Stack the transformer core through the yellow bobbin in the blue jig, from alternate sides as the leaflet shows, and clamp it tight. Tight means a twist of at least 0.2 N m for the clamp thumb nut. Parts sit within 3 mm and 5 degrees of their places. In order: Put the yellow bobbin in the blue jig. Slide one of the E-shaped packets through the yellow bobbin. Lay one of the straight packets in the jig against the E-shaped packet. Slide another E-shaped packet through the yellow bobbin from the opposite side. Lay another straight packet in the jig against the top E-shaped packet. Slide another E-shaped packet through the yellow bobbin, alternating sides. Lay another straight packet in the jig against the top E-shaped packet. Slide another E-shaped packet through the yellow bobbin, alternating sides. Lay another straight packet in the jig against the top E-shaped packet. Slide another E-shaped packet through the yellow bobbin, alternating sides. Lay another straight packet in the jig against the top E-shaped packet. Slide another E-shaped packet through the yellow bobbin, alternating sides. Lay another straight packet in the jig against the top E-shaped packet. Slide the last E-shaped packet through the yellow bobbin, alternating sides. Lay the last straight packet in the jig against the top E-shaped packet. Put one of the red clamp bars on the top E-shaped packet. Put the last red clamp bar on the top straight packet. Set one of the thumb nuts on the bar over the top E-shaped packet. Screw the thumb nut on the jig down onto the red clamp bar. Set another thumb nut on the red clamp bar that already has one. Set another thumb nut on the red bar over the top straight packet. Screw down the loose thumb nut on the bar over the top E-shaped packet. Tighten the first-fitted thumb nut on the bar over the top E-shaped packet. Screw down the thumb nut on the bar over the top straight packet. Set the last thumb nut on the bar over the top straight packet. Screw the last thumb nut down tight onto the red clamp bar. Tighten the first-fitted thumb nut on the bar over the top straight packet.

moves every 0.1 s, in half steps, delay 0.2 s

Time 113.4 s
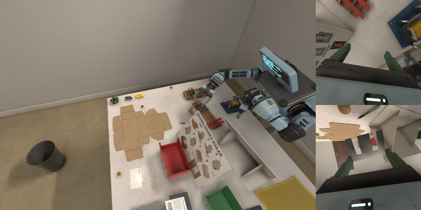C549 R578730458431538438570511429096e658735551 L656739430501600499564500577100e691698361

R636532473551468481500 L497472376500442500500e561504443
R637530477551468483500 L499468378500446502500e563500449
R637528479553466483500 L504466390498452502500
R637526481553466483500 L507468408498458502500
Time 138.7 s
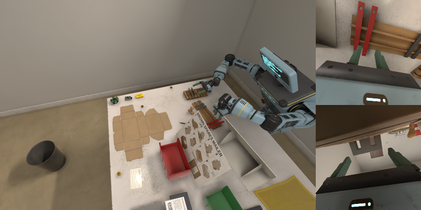C549 R587759523405521475525500403110e683726596 L619760439500600500460500592040e676707388

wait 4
R496504500500502502500
R492506500
R486510497500500504500
R482510499500500506494
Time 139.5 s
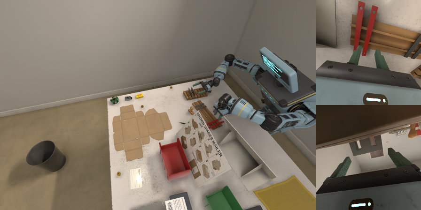C549 R587760523405520476524500403110e683726596 L619760439500600500460500592040e676707388

R482510499
R484508497
R488504497
R492500500500502500478
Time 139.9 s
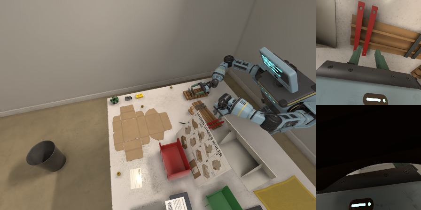C549 R583762523405518476524501403104e681728594 L619760439500600500460500592040e676707388

R498500500
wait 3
R500496500
R500490500
R500478500
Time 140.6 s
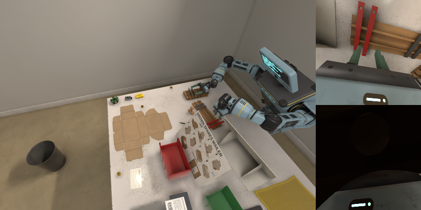C549 R582762523404518477524501403096e680729593 L619760439500600500460500592040e676707388

R500466500
R502454500
R508446500496500500500
R520446495488504491500
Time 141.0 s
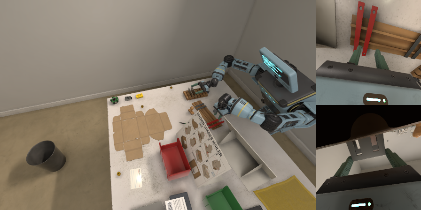C549 R582759523404518477524501403095e680727593 L619760439500600500460500592040e676707388

R534450492481512483500
R557464485470520470500e506462504
R575480480458526458500e500460496
R585492477455530448500
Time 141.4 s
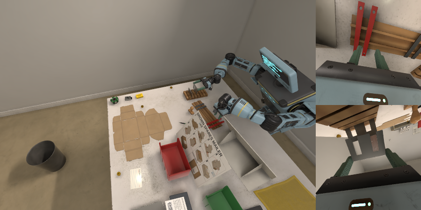C549 R585748522405521478521493402095e682721595 L619760439500600500460500592040e676707388

R593502475455534442500
R597510477459536440500
R601516479461538440500
R605520484465538438500
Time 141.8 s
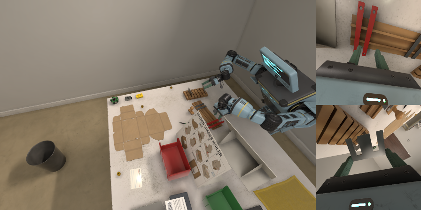C549 R604744517415551488488458410095e682713594 L619760439500600500460500592040e676707388

R607524488467538438500e497480490
R607526490471540438500
R607526488475542437500
R607524484477540435500
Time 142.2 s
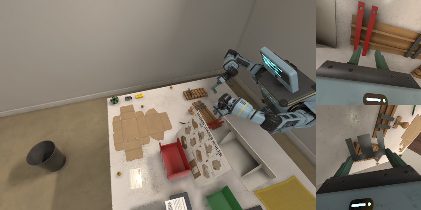C549 R627748514442581491443452433095e681709592 L619760439500600500460500592040e676707388

R605524478479538437500
R593528475483532443500e496508498
R578532470486526453500e492510494
R552534471492518470500e488514491
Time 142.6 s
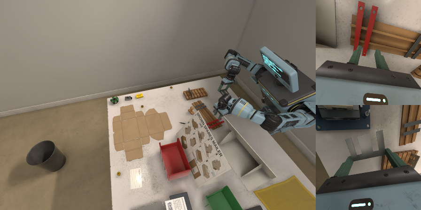C549 R648752511477596488413474458095e680709591 L619760439500600500460500592040e676707388

R531534476495510482500e488514491
R515526485
R505518490498500498500
hold
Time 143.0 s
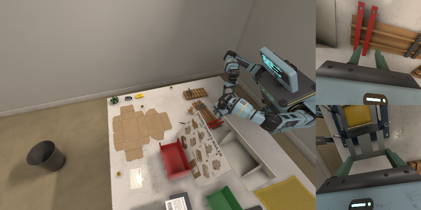C549 R662759505503598482403498475095e678712589 L619760439500600500460500592040e676707388

R500502498
hold
hold
hold
hold
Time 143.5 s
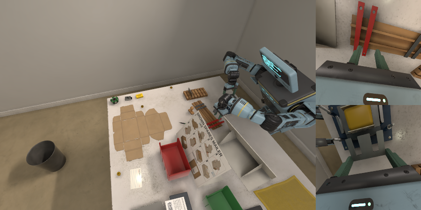C549 R664763503505598481403500476095e677713589 L619760439500600500460500592040e676707388

hold
R500502498
R502504496502500502500
R502508494504500502500
R502508492504502502500
R505506490
R505502488500500502500
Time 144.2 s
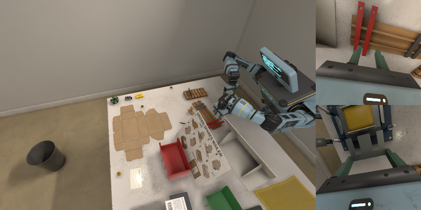C549 R664764502504598482403499476095e676713588 L619760439500600500460500592040e676707388

R503500490
R503500490
hold
R500500496
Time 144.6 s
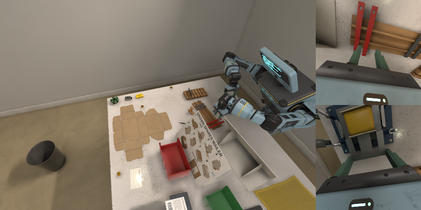C549 R664765500502599483403498476095e674713585 L619760439500600500460500592040e676707388

hold
hold
hold
R502498498 L508490494
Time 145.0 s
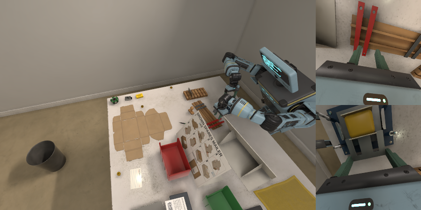C549 R665765499502598483403498476095e673713585 L619760439500600500460500592040e676707388

R502498492502500500500 L519478487500500498500
R505498482 L536460472502502494500
R507500476 L548446459502502494500
R508500470 L557436439502502494500e536468430
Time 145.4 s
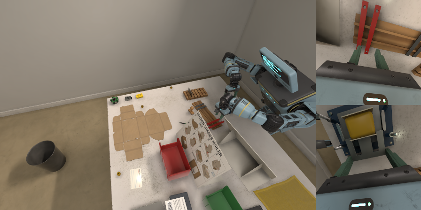C549 R665765498502599484403499476095e673713584 L622757437501600501460500592040e677706385

R510498466502500500500 L560436423502502494500e546468420
R508500470 L555440409e552474419
R507500476 L550448396500502498500e558480419
R505498484 L546454392
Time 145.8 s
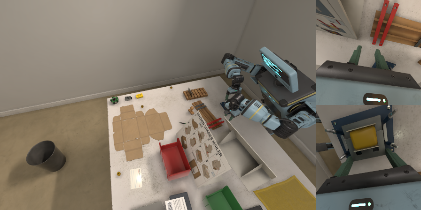C549 R667765492502599485403499476095e668711577 L633745425505600502461500592040e685700370

R502500492500500500510 L546456390498500500500
R500500496500500500505 L546456390498498502500
L546456392498498504500e573494438
L543460402498498504500
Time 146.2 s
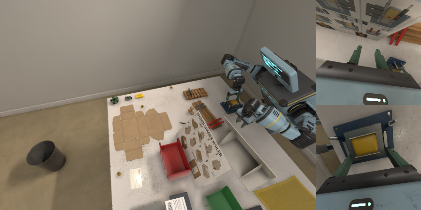C549 R667765488502599485403499477103e666711573 L645734399504600502462500592040e699697353

L536466418498498504500
L527474441
L516486465498498502500
R500496504 L507494484
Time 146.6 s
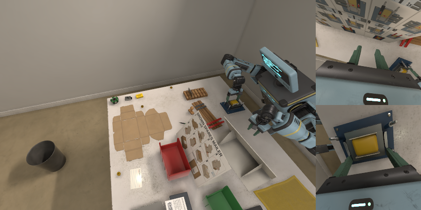C549 R667765488502599485403499476100e666711573 L654725379501600501460499592040e713697341

R500486506 L502498496
R498466508
R495446510
R491428512e514462509
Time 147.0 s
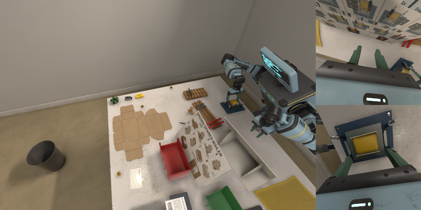C549 R667763489502599485403499476100e666710574 L656724376500600500460500592040e716697339

R481422509500498500500e512458501
R460438500502496498500
R435462488504496496509
R407490477504494498500
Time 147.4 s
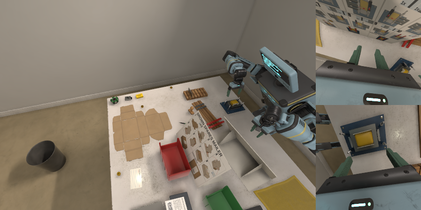C549 R664747491502599485403498476100e669703575 L656724376500600500460500591040e716697339

R387512470506492498500e469506440
R378528467506492498500e468508430
R374534467506492500500
R373540469508490502500
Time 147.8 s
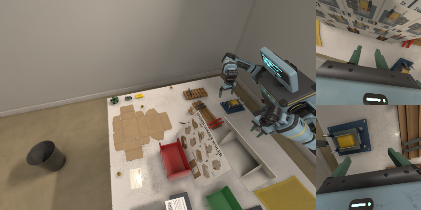C549 R646745487505599488404502471109e664703566 L656724376500600500460500591040e716697339

R377544473508490504500
R385548478508492506500e483520413
R395548482508492508500e487518409
R411544485506494508500e492524417
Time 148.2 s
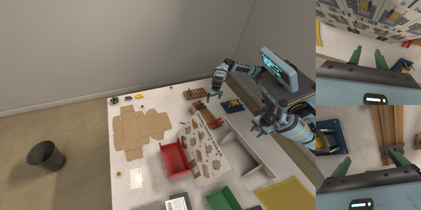C549 R619753480506600494407504465109e657707547 L655724376500600500460500591040e716697339

R426544490506494508500e496524424
R448534495
R474520497
R490510499502500504500
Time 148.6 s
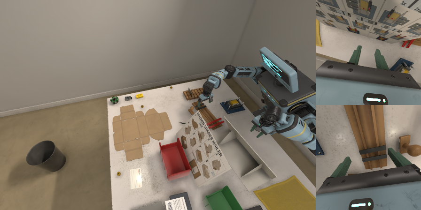C549 R599763478503600499408502460109e656712528 L655724376500600500460500591040e716697339

hold
hold
hold
hold
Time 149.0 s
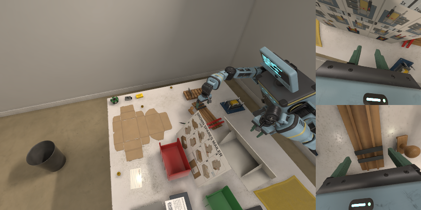C549 R596765477500600500409500459109e656714525 L655724376500600500460500592040e716697339

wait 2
R500506500
R500514500
R500524500
R500530500500500500494
R502530500
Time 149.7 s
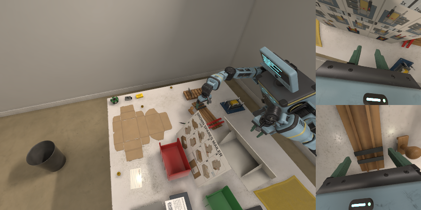C549 R596767477500600500409500459109e656714525 L656724376500600500460500591040e716697339

R500524500
R500516500
R500508500500500500478
hold
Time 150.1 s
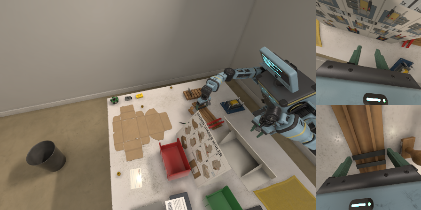C549 R596773477500600500409500459103e655718526 L655724376500600500460500591040e716697339

R500502500
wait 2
R500498500
R500490500
R502474500
R510460499
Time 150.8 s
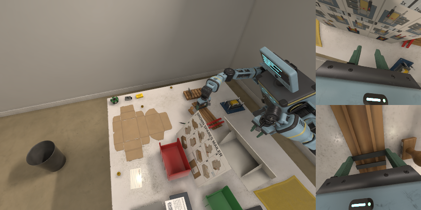C549 R596774477500600500409500459095e655718526 L656724376500600500460500591040e716697339

R528448496502502498500
R552442493502504496500e501460528
R579440488502506496500e504456544
R601446489502508496500e505464554
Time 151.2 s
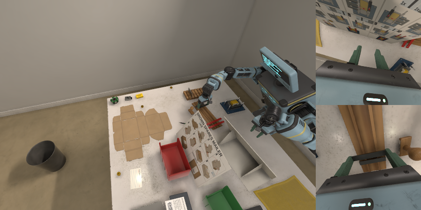C549 R599766477501600501408501460095e655714528 L655724376500600500460500591040e716697339

R613452490502508496500e507470550
R619456490500508498500e510468547
R621460490500508500500e512470543
R622468495500508500500e512470535
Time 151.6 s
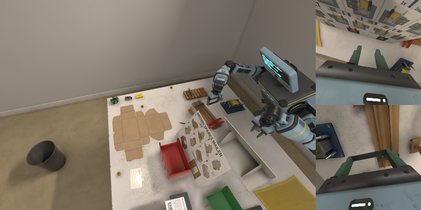C549 R619754474502600502406503465095e657706539 L655724376500600500460500591040e716697339

R622480497500508502500e511476527
R622494499498508502500e509482521
R616512500498506500500e505492514
R602524501498506498500e502498504
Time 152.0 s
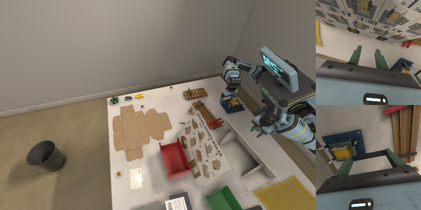C549 R646747473500600502404500471095e659699547 L655724376500600500460500591040e716697339

R578532500e498506500
R552532501500502498500e496510498
R528524499500502498500e496510498
R510512499e498504500
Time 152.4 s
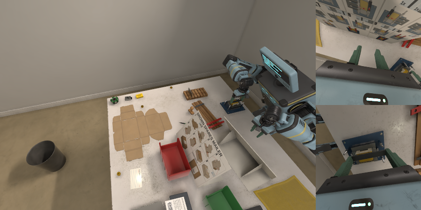C549 R668751473499600501403500475095e660698549 L656724376500600500460500591040e716697339

hold
R500502500
hold
hold
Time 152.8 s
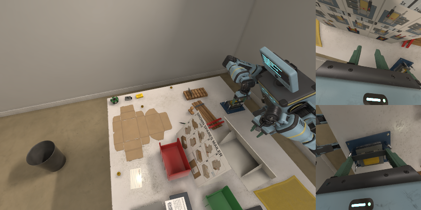C549 R671755473500600501403500476095e659699548 L655724376500600500460500591040e716697339

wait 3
R500504498
R498512498
R498524496
R500532496
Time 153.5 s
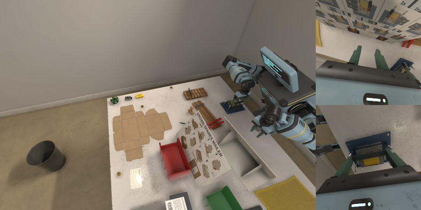C549 R671756473500600501403500476095e659700548 L656724376500600500460500591040e716697339

R500536500
R498532502498500500500
R498522504
R500514504
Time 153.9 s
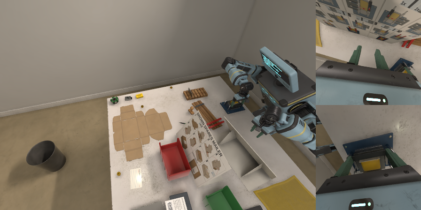C549 R671763472500600501403500476095e658703547 L655724376500600500460500591040e716697339

R500508502
R500506502500500500510
R500506502500500502505
hold
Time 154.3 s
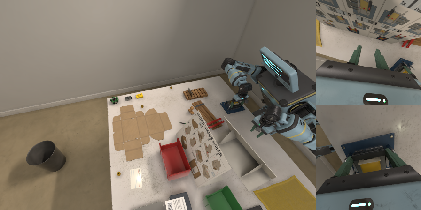C549 R671765473501600500403501476095e658706548 L656724376500600500460500591040e716697339

hold
hold
R500492498
R500484498
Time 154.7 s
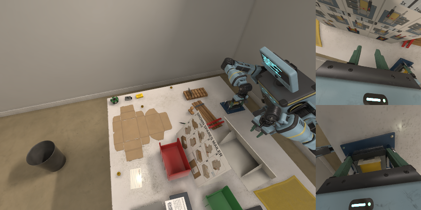C549 R671766473500600500403500476100e658706548 L655724376500600500460500591040e716697339

R500466498e506474496
R500446498
R498428498502498502500
R490422501502494504500
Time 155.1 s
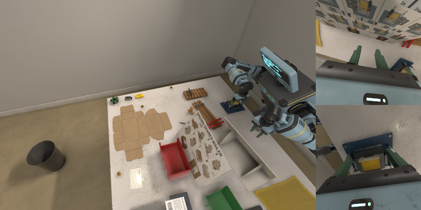C549 R671760472500600500403500476100e659703548 L655724376500600500460500591040e716697339

R467436514501488512500
R440458529503480524510e515476527
R411486545506470536500e516486543
R391506556510462545500e513506553
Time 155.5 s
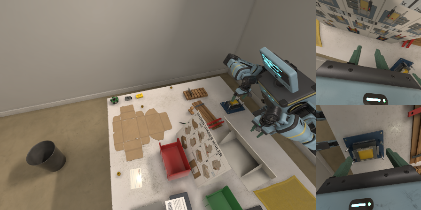C549 R666745474493600501405493469102e661696549 L656724376500600500460500591040e716697339

R381516560513460549500e513518561
R377520560515458551500e517520563
R377520560517458553500e520524567
R379518562519458555500e522534567
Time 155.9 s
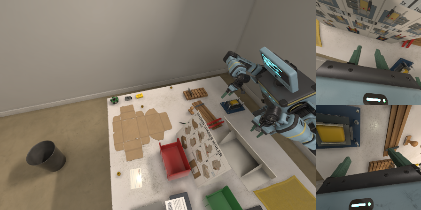C549 R642747487460592502424468443110e664696561 L655724376500600500460500591040e716697339

R381520562523458555500e525538565
R382520564529458558500e527542562
R382520566533458558500e529542558
R386520566537458558500
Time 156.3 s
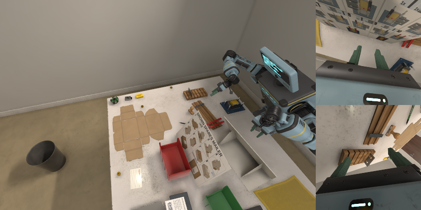C549 R615751500427569497463457417110e669702575 L655724376500600500460500591040e716697339

R396522567541458556500
R408526565541460552500
R423528554538468542500
R444526539530476530500
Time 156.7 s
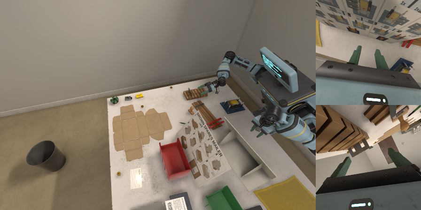C549 R591755515408536486506478403110e675712587 L655724376500600500460500591040e716697339

R465516522519486519500
R483510509508494508500
hold
hold
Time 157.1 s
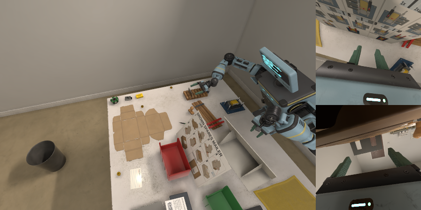C549 R581759522405522477523500403110e678719590 L655724376500600500460500591040e716697339

hold
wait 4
R494502500500500502500
R490506497
R486510497500500502500
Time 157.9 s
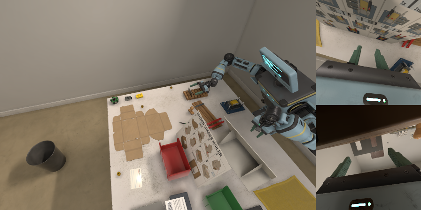C549 R580760522405521477524500403110e678720590 L655724376500600500460500591040e716697339

R482512497498500504494
R482510497
R484506495500502502500e487500485
R488502497
